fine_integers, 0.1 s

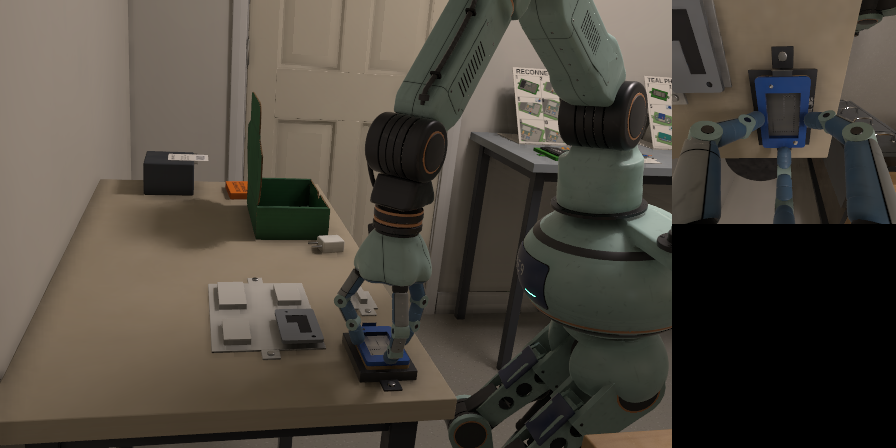R 381 386 37, 0 1 -100, -92 38 0, 50, tips 0 -34 146, 28 18 146, -27 16 146. Camera 519 1129 439, -8 -95 -32, -100 6 8
38107,38612,3741,-17378,26044,160,5014,0,-3352,14597,2848,1833,14618,-2744,1613,14578

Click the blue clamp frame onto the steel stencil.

38103,38617,3899,-17377,26063,204,3523,0,-2088,14251,1264,675,14037,-1261,706,14003
